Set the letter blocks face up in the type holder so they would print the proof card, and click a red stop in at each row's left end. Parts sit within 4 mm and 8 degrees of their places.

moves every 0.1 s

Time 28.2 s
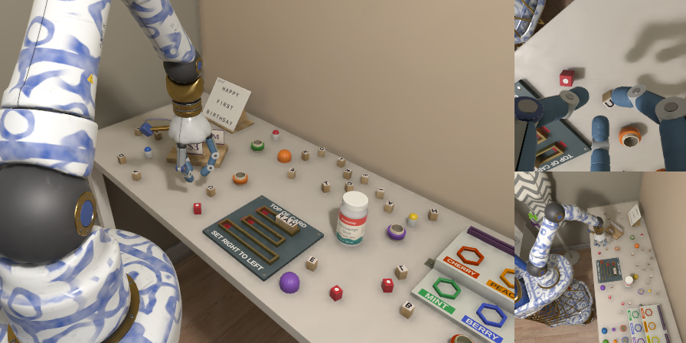C534 R459637451500600499535501594026t500479647i518510646m482511647e445516398

R445503526
R446505525501502501500
R446506526501503501500
R451507523
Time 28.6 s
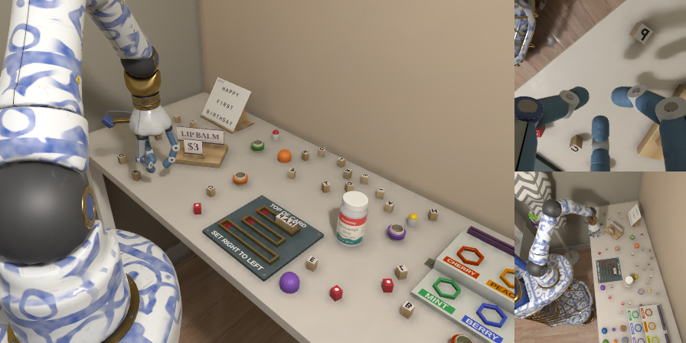C534 R435639462500600500539500592026t500479647i518510646m482511647e432522403

R459509519500501500500
R471508514501501500500
R483506508
R492503504
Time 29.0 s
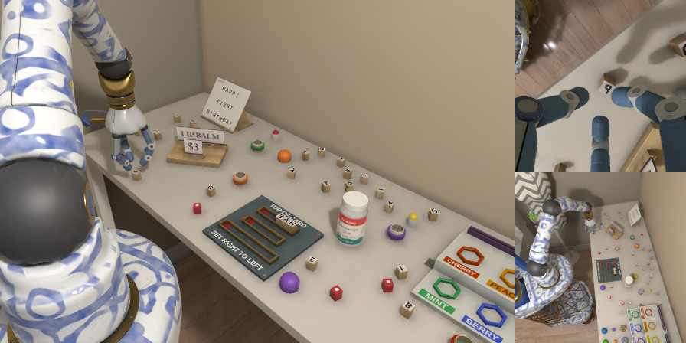C534 R422643468500600500540500592026t500479647i518510646m482511647e424529407

hold
hold
hold
hold
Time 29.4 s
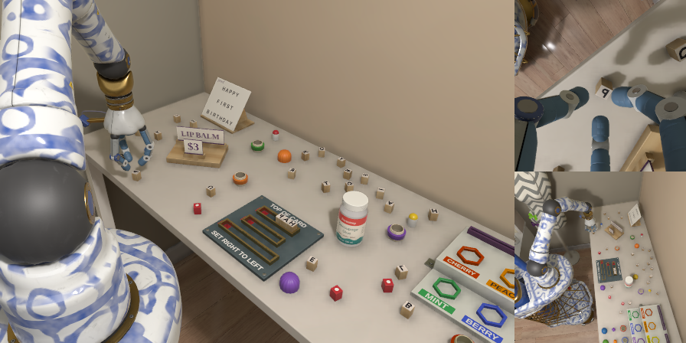C534 R421643469500600500540500592026t500479647i518510646m482511647e424529407

R500506500t500498499i502501500m498501499
R500512500500501500500
R500516501t500498500m498501500
R500516501
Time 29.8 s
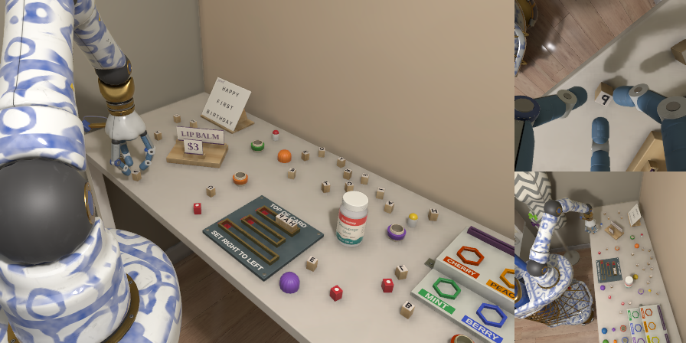C534 R421647469500600500541500591030t500477646i520511646m480512646e424532409

R500513500
R500508499
R501504499
hold
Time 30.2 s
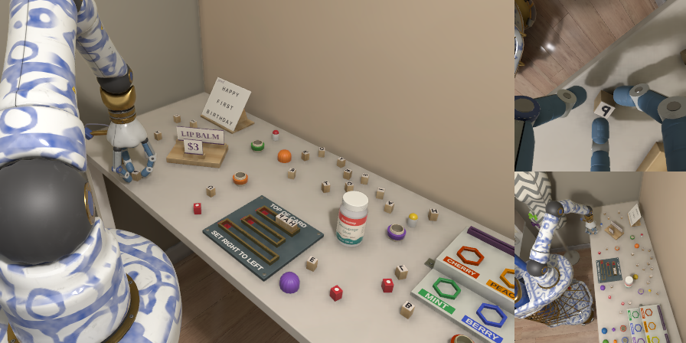C534 R421652469500600500541500591031t500476647i520512646m480512647e424534410

hold
hold
Rt500506500i495497500m505497500
Rt500512500i491495500m510494500
Rt500512500i490494500m511494500
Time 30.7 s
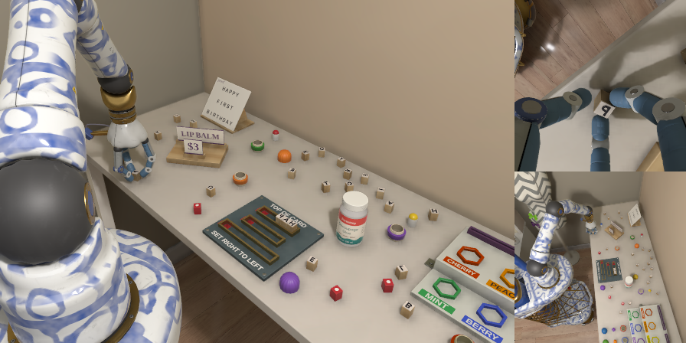C534 R421652469500600500541500591018t500484647i515509647m485509647e424534410

Rt500503499i496498499m504498499
Rt500503497i494497496m506497496
Ri493497495m507497495
R500495500
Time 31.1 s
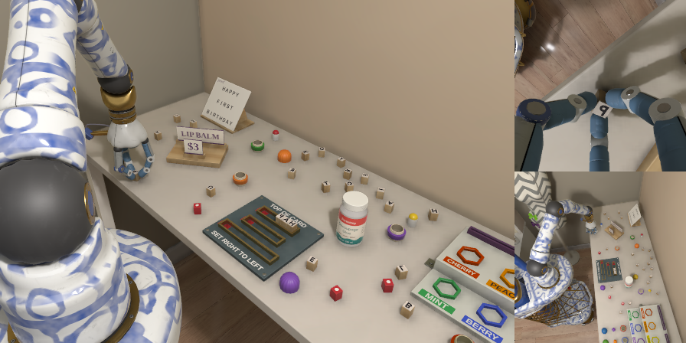C534 R421651469500600500541500591013t500488645i514506646m486507646e424534410

R500485500i494498497m506498497
R510479495500504500500
R528477487500510500500
R543480481500519500500
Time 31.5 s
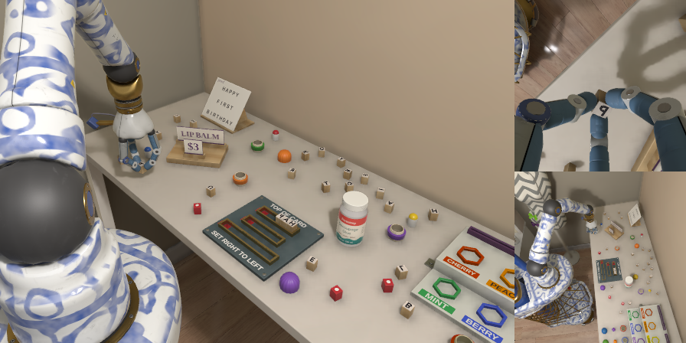C534 R429643466500600501550500586013t500488645i514506646m486507646e426527406

R549485478499529500500
R551491477499536500500
R551494477500538500500
R550495477500538500500
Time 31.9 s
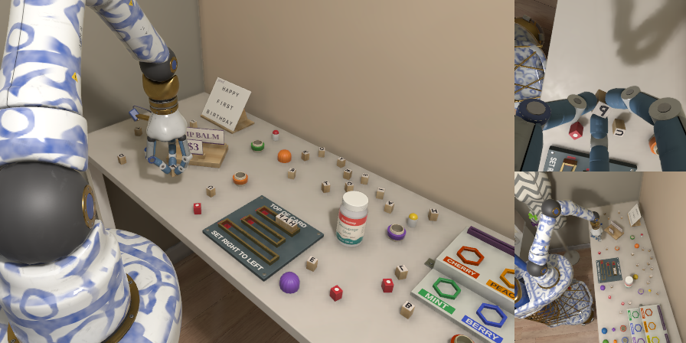C534 R451639456499600501587500549013t500488645i514506646m486507646e434520402

R550496477499538499500
R551498476499538499500
R551499476500537500500i494499497
R551499477500537500500
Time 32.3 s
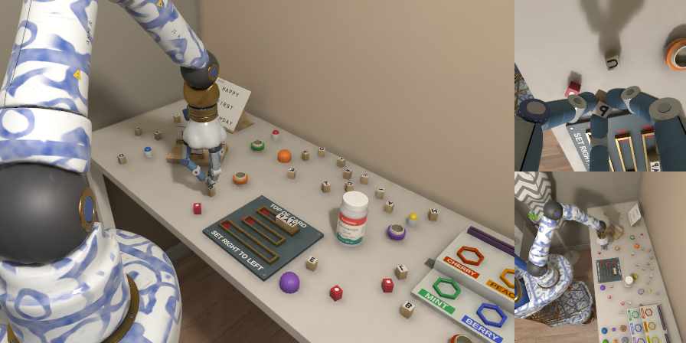C534 R473638445499600500600501494013t500488645i514506645m486507646e441517400

R550500477499538499500
R550503476499538499500i494499498e514506505
R550504476500537499500e516508506
R547505478500531499500
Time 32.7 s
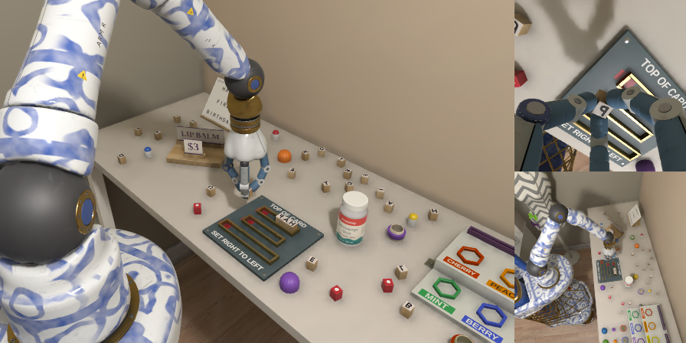C534 R494640435500600500581500441013t500488645i514507646m486507646e448519401

R541507481500522499500
R531507486500513500500
R519506491500506500500
R509504495m507499497
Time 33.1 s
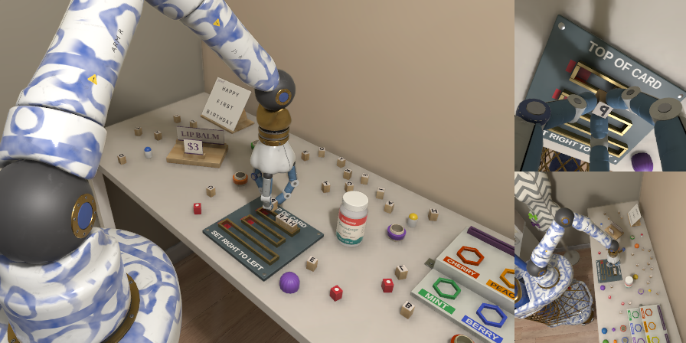C534 R506643430499600500569500428013t500488645i514507646m486507646e456522402

R503501499500500499500
hold
hold
Rm506498497
R500503500
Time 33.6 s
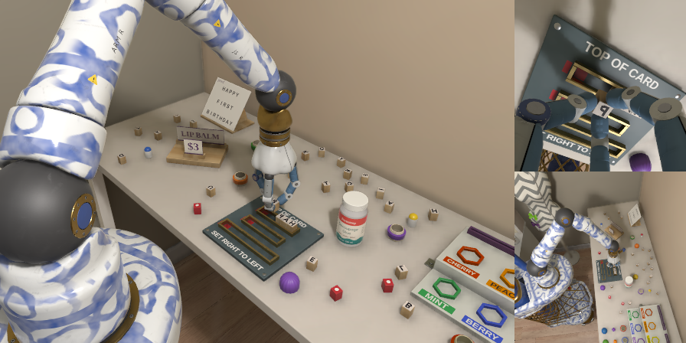C534 R506643430500600500569500428013t500488645i514507646m486507646e457523403

R500508500
R500511500
R501511499
R502510499
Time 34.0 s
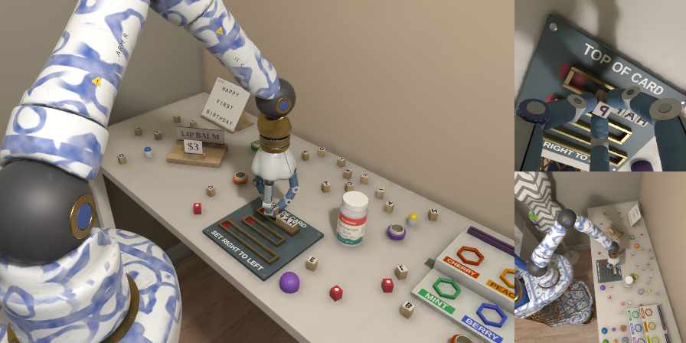C534 R507647430500600500570500428013t500488645i514507646m486507646e458525404

R501508499
R500506499
R500504499
hold
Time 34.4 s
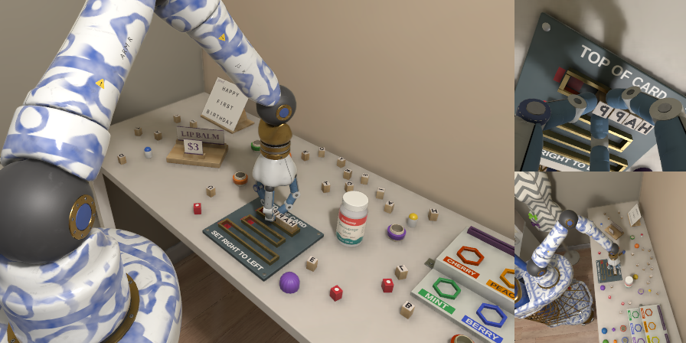C534 R507650430500600500570500428013t500488645i514507646m486507646e459527405

hold
Ri493499498
hold
hold
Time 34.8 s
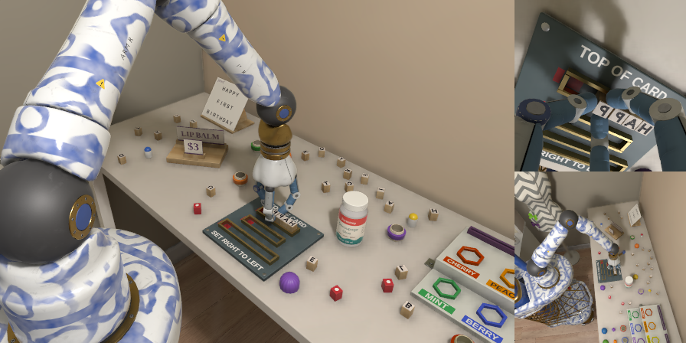C534 R507650429500600500570500428013t500488645i514507646m486507646e460527405

Rt500501500i497499499m503499499
Rt500499500i500500499m501500500
Ri501500500m499501500
Rt500498500i501501500m499501500
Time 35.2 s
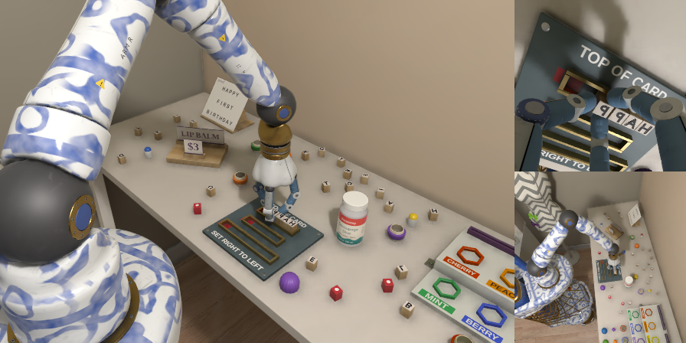C534 R507650429500600500570500428016t500487645i516507646m485508646e460527405

Rt500498500i502501500m498501500
Rt500497500i502502500m498502500
Rt500497500i502502500
Rt500496501m498502500
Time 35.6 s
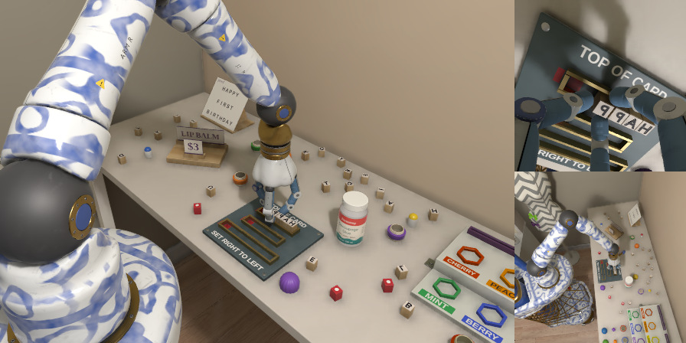C534 R507650429500600500570500428021t500483645i518509646m483509646e459527405

Rt500496501
Rt500496501i501501500
R501495500
R501487500
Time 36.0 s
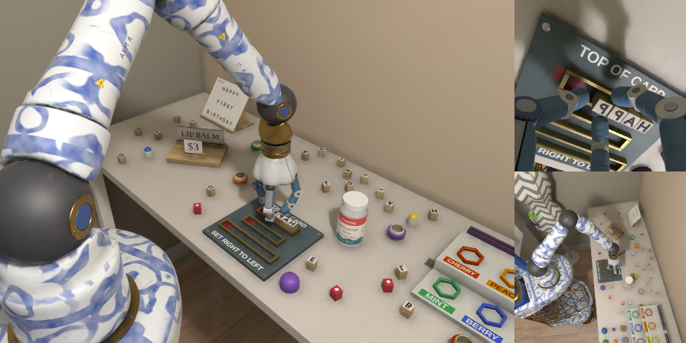C534 R507648430500600500570500428026t500479646i519510646m482510646e459526405

R506477493500502500500
R516469482500506500500
R527469471500512500500
R535478462500518500500
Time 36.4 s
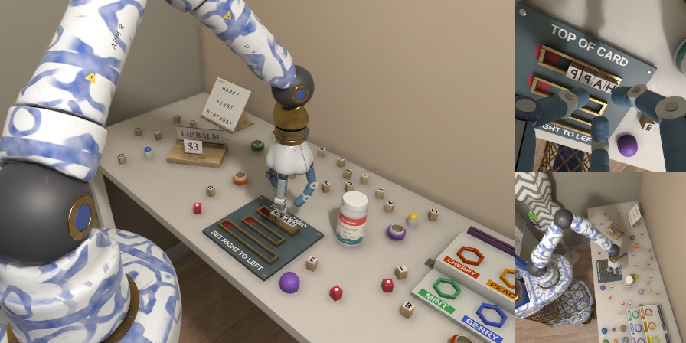C534 R515636420500600501560500420026t500479646i519510646m482510646e460519399

R539488457499522500500
R541494455499523500500
R541498455500524500500
R540502455500524500500
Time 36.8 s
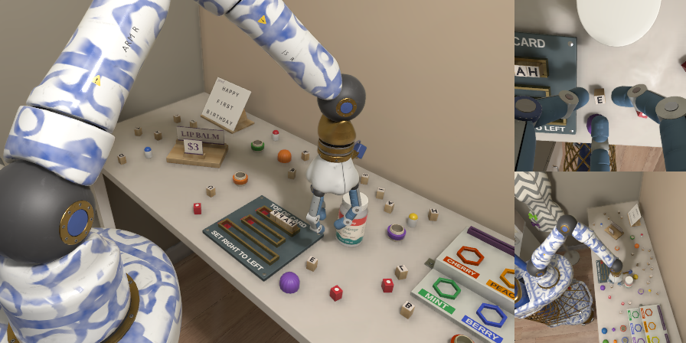C534 R533634401500600501528501404026t500479646i519510646m482510646e470519394

R540505455499524500500
R540506456499524500500
R540508456500523499500
R539511457500523499500e533522492
